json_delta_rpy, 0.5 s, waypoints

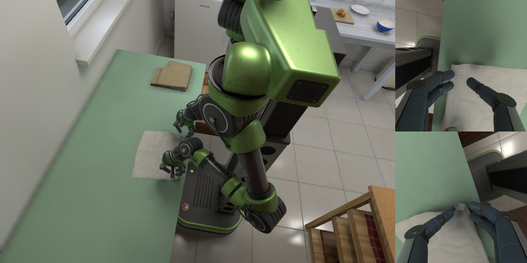R 223 -66 196, -1 0 -100, -96 28 1, 28, tips 0 -22 145, 12 23 146, -12 22 146. L 235 160 195, -2 0 -100, 99 11 -2, 22, tips 0 19 144, 12 -20 145, -12 -20 145. Base. Camera 147 617 1190, 1 -58 -82, -98 -15 9

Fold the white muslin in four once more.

{"right": {"position": {"x": 55.6, "y": 5.6, "z": 2.3}, "rotation": {"roll": 0.1, "pitch": 0.0, "yaw": 5.4}, "grip": 0.23, "thumb": {"thumb_x": 0.0, "thumb_y": -1.2, "thumb_z": 0.7}, "index": {"index_x": 0.0, "index_y": -0.4, "index_z": -0.1}, "middle": {"middle_x": 0.0, "middle_y": 0.8, "middle_z": 0.4}}, "left": {"position": {"x": 51.8, "y": 5.2, "z": 3.1}, "rotation": {"roll": 0.0, "pitch": -0.1, "yaw": 0.0}, "grip": 0.24, "thumb": {"thumb_x": 0.0, "thumb_y": 5.7, "thumb_z": 1.7}, "index": {"index_x": 0.0, "index_y": -2.5, "index_z": 1.2}, "middle": {"middle_x": 0.0, "middle_y": -3.0, "middle_z": 1.4}}, "base": {"forward": 0.0, "left": -0.3, "turn_left": 0.0}}
